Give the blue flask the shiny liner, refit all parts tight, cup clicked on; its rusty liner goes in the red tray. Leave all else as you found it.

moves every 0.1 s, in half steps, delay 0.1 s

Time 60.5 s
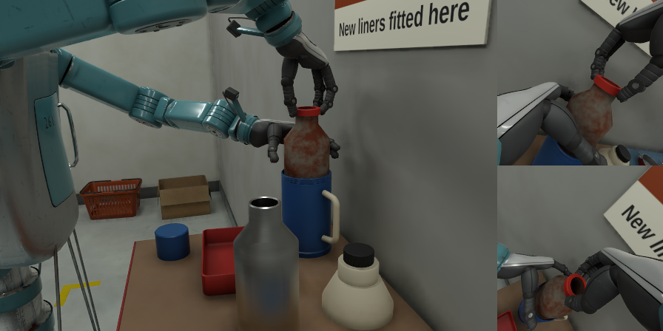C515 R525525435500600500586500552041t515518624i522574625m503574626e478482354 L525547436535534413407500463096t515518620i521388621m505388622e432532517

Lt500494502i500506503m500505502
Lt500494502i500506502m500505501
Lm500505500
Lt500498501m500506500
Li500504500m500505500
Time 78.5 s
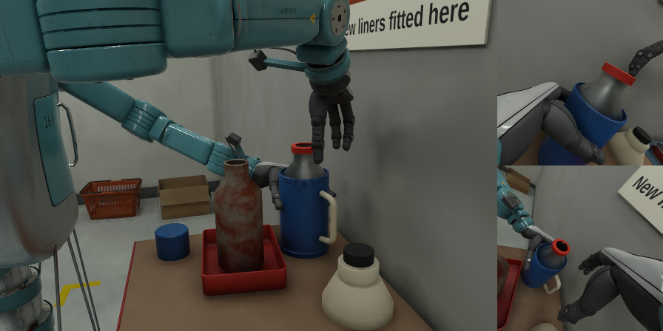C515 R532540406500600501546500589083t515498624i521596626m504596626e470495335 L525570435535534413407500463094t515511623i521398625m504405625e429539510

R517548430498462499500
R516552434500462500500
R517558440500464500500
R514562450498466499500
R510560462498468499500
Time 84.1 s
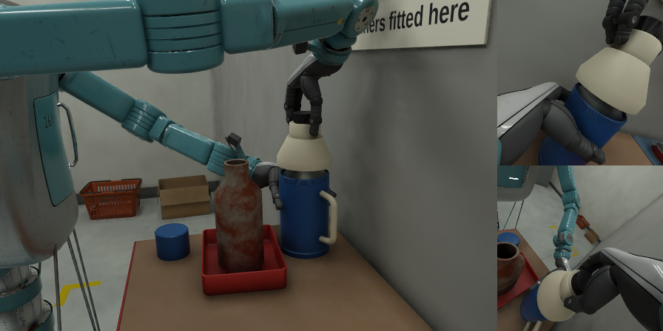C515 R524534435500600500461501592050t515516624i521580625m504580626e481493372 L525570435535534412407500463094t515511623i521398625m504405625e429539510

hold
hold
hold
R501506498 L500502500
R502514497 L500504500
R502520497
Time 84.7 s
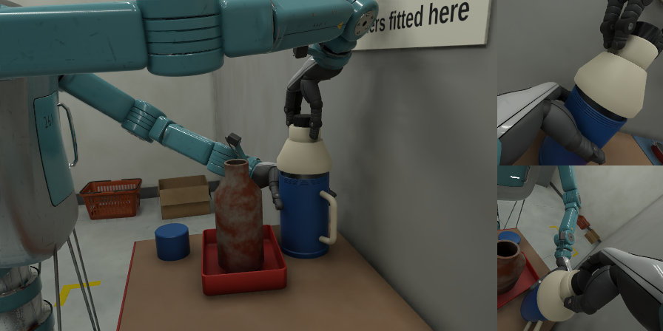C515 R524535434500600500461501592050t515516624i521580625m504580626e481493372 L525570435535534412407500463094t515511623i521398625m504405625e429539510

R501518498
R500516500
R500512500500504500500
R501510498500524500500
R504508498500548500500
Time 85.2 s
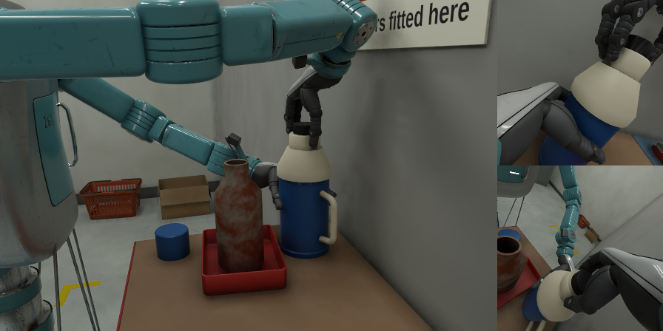C515 R524538434500600499467501594050t516516624i521580625m504580626e481495369 L525570435535534412407500463094t516511623i521398625m504405625e429539509

R504508498500574500500e489494417
R504508498500592500500e484480414
R504508498503594500500e485474432
R503508500503590500500e486470453
R503508500502586501500 Lt499461502i500526504m500515500
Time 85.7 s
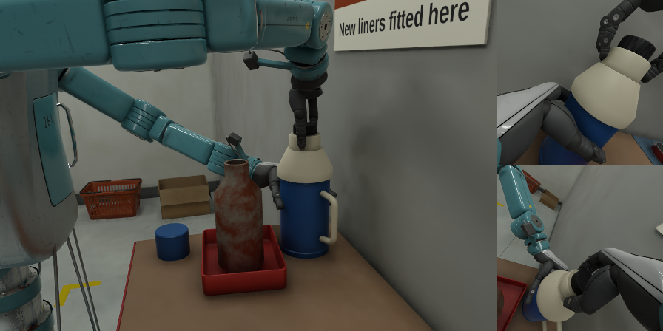C515 R524538434500600499541501591050t516515624i521580625m504580626e478490351 L525570435535534412407500463094t516511623i521398625m504405625e429539509

R503508500502586501500
R504508498501588498500
R504508498501596498500
R504508498500606500500
R505508497500612500500
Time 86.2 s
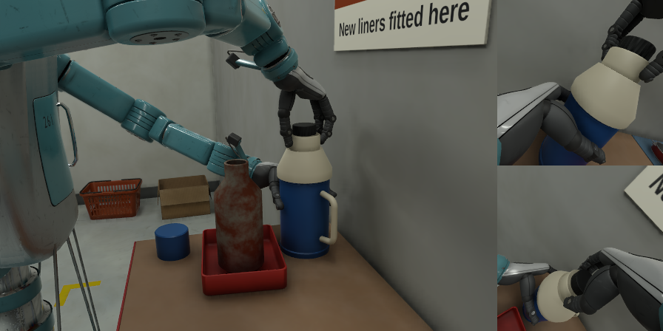C515 R524539434499600500595501530050t516515624i521580625m504580626e479484357 L525570435535534413407500463094t516511623i521398625m504405626e429539509

R505508497500612497500
R505508497500612497500t501541487m501485496
R505508497498612499500e502508604
R504508495498612499500e496510609
R502508497497612500500e486514608
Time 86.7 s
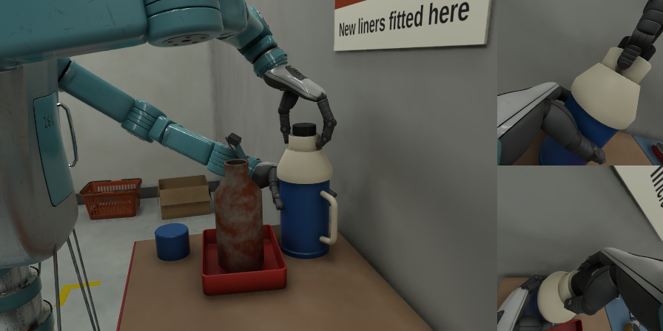C515 R524539435500600501576501435050t513514624i521579625m504579625e480485382 L525570435535534413407500463094t516511623i522398625m504405626e429539509

R501508496497600500500e479508598
R500508497498582499500e478504587
R500506497498552499500
Rt506541487
hold
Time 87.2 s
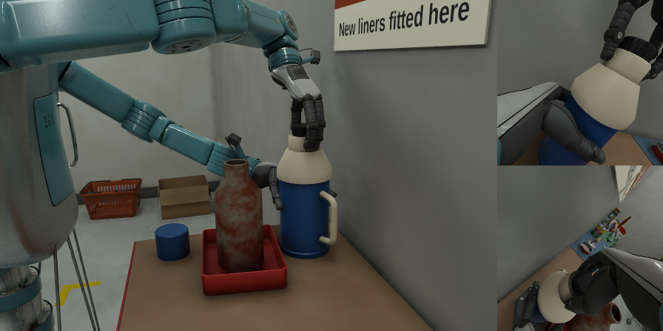C515 R524539434500600501526501403050t513515624i521579625m504580625e476486400 L525570435535534412407500463094t516511623i522398625m504405626e429539509

hold
R501508498t503528494i499483497m500490498
Rt500507500i500496500m500498500
Rt500499500i500501500m500501500
Rt500499500i500502500m500502500
Rt500499500i500502500m500502500
Rt500499500i500502500m500503500
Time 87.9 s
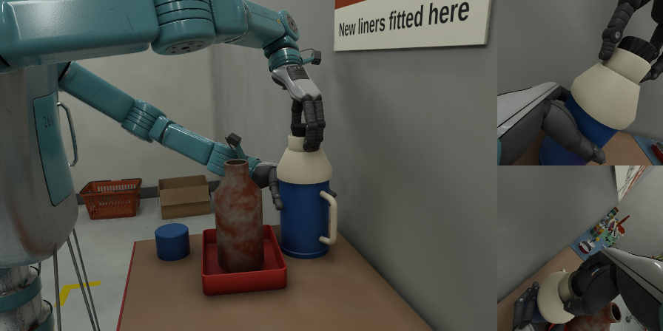C515 R524539434500600501526500403055t513511624i521581625m504581625e476486400 L525570435535534412407500463094t516511623i522398625m504405626e429539509

R499500502t500493499i500506500m500506500
R497492500498498499500t501490499i500510500m500509500
R499492502500478500500t502493500i500506500m500506500
R500498500500452500500t502498501i500501500m500502500
R500500500500428500500t501501501m500499500
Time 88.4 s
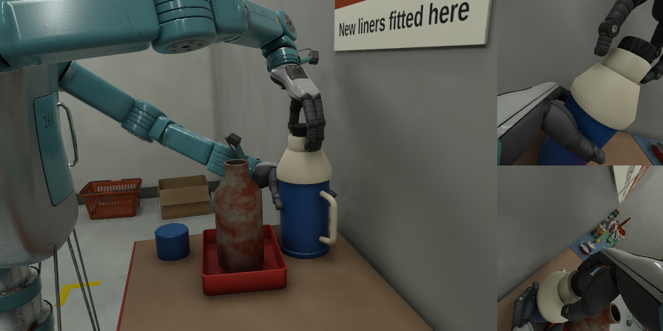C515 R524539434500600500537500407073t515502624i522590625m504590625e477485395 L525570435535534412407500463094t516511623i522398625m504405626e429539509

R500500500500412500500t500502500e514470414
R500500500500404500500
R500500500500400500500t500501500
R500500500502400501500
R500500500500402503500e495494409
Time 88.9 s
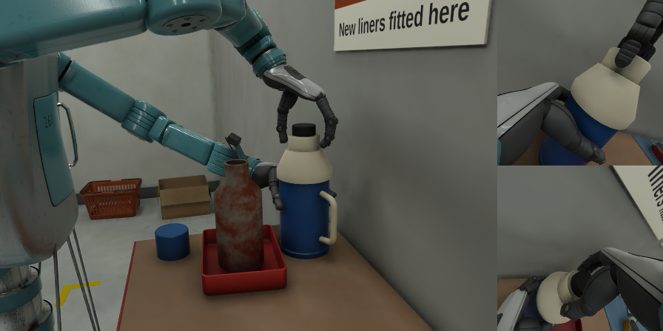C515 R524539434501600500590499457070t515504624i522589625m504589625e480480376 L525570435535534412407500463094t516511623i522398625m504405626e429539509

R500502500499402502500
R500500500500402500500
R500500500502404501500
R501502498502406501500
R503500500502410501500e493520467
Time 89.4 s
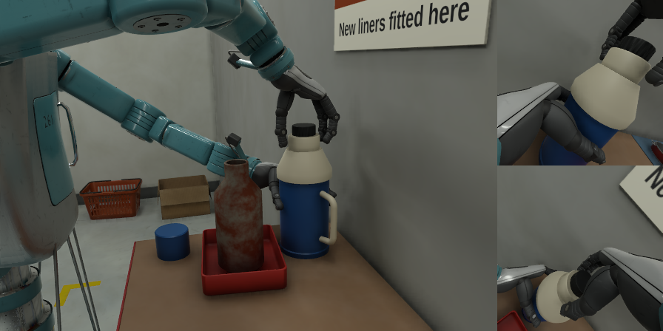C515 R524539434500600499589500545069t515504624i522589625m504589625e478482355 L525570435535534412407500463094t516511623i522398625m504405626e429539509

R503500500500414500500
R502500501500416500500
R502502501500414500500e508550519
R500502500500416500500
R500502500500422500500
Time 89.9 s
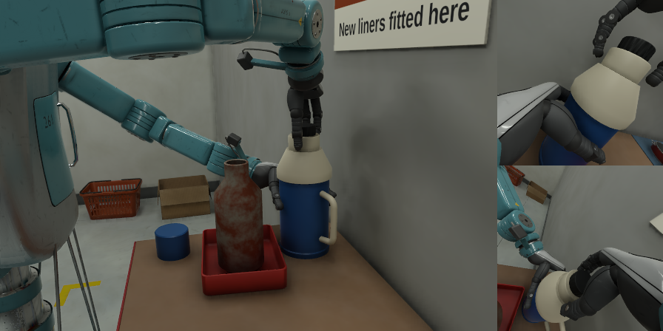C515 R524538434500600500531500595069t515504624i522589625m504589625e478490353 L525570435535534412407500463094t516511623i522398625m504405626e429539509

R499500502501436498500
R499502502501464498500
hold
hold
Rt500501500i500499500m500499500
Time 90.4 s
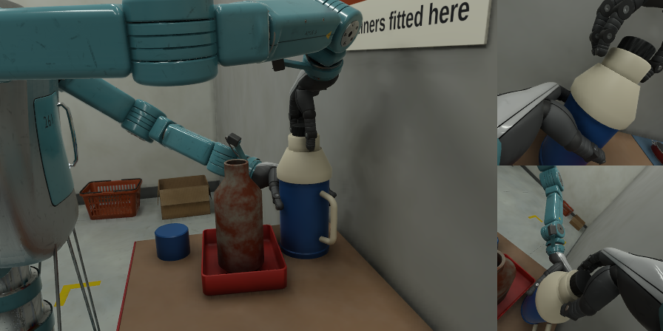C515 R524539434500600501486499599069t515504624i522589625m504589625e480495361 L525570435535534412407500463094t516511623i522398625m504405626e429539509

R503502500t500507500i500493500m500493500
Rt500512500i500488500m500488500
R500502500t500512500i500488500m500488500
Rt500511500m500489500
Rt501513499i499492499m500498499
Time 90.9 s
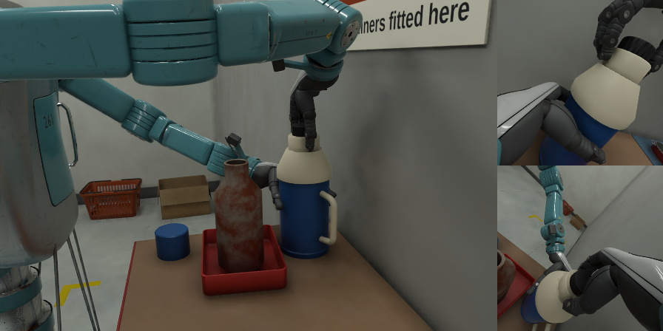C515 R524539435501600500486500599052t515512625i522580626m504577626e480495361 L525570435535534412407500463094t516511623i522398625m504405626e429539509

Rt502528494i499483496m500494497
R500502500499504502500t504541488i499474494m501489496
R500500500499524502500t504539489
R500502500500546500500t504541487i499471493m501485496
R500502500500568500500
R500502500500582500500e489468456
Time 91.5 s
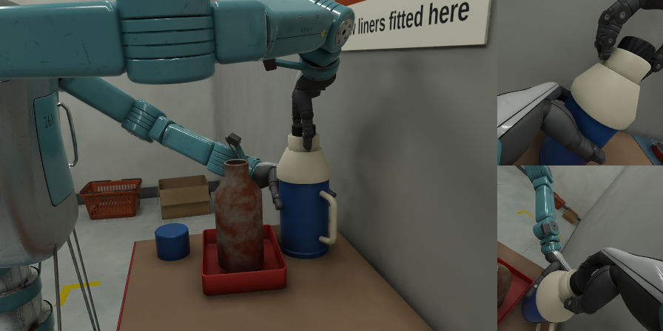C515 R524539434500600500510500599049t514515624i522579625m504578625e479494354 L525570435535534412407500463094t516511623i522398625m504405626e429539509

R500502500500588500500
R500502500500588500500
R500502500500590500500e501484506
R502502501500596500500
R502502501502600501500 Lt500462502i498525503m501516499
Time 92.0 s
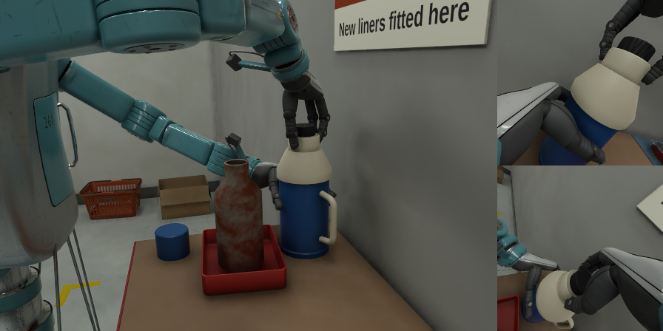C515 R524539434500600500579500562049t513515624i522579625m504578625e478487352 L525570435534534412407500463094t516511623i522398625m504405626e429540510

R500502503500600500500t506541487
R502502501500600500500
R502502501499602502500e511492590
R502504501499602502500e505486598
R502502501499602502500
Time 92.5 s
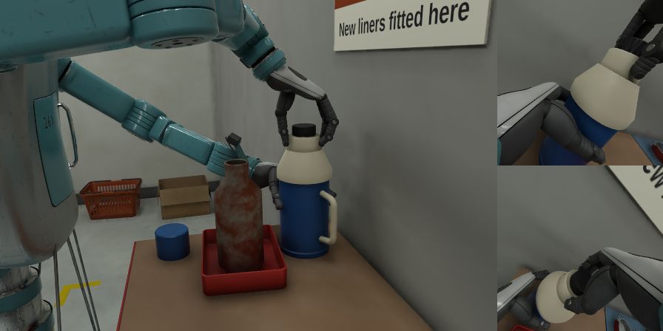C515 R524539434500600500597500476049t513514624i522579625m504578625e480484372 L525570435535534413407500463094t516511623i521398625m505405626e429539510

R502502501499602502500t507541487
R500504500499602502500e488514600
R499504502499594502500e480506594
R499504502499580502500e476502585
R499504502500556500500
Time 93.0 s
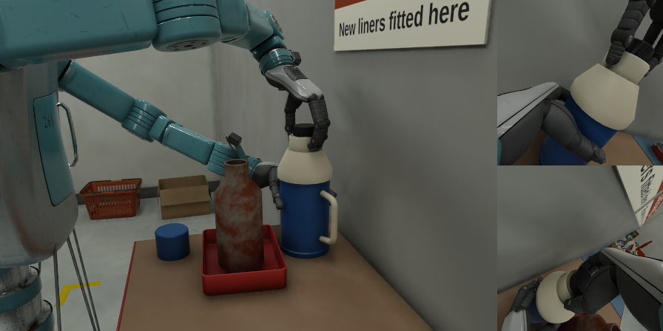C515 R524539434501600500543500410049t514514624i521579625m504577625e477486396 L525570435535534413407500463094t516511623i521398625m505405626e429539509

R499502502500528500500
R500502500500508503500t507540487i499473493m500487496
hold
hold
R499504502t503521497i499486498m500493499
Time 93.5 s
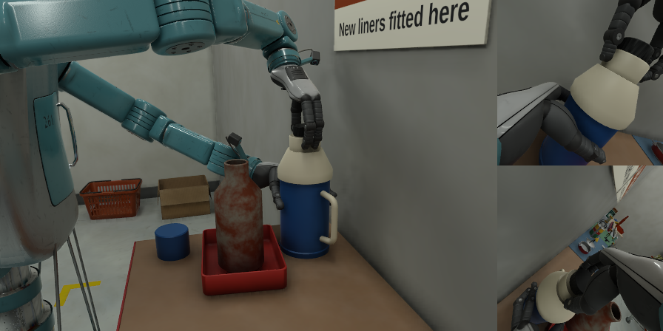C515 R524539434501600500526499403049t515514624i521579625m504577625e476486400 L525570435535534413407500463094t516511623i521398625m505405626e429539509

Rt499500500i500499500m501500500
R500504500t500499500i500501500m500501500
Rt500499500i500502500m500502500 Lt498462502
Rt501499500i500502500m500502500
Rt501499500i500503500m500503500
Rt501492500i500508500m501509500
